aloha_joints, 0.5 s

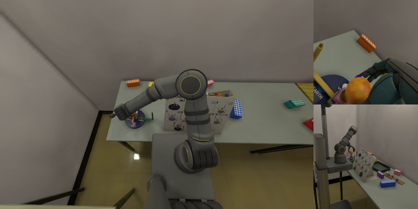R joints -8 42 64 118 90 -65 -59, 325 332 141, 0 1 -100, 100 2 0, 59, tips 13 4 105, 18 75 105, 3 75 105. Torso joints 575. Base. Camera 7 161 751, 52 1 -86, 2 -100 0
[-0.135, 0.728, 1.119, 2.067, 1.569, -1.141, -1.027, 0.73, 0.013, 0.004, 0.105, 0.018, 0.075, 0.105, 0.003, 0.075, 0.105, 0.575, 0.000, 0.000, 0.000]

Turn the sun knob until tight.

[0.320, 0.759, 1.249, 2.190, 1.552, -0.403, -2.211, 0.73, 0.013, 0.003, 0.105, 0.017, 0.075, 0.105, 0.003, 0.074, 0.105, 0.576, 0.000, 0.000, 0.000]
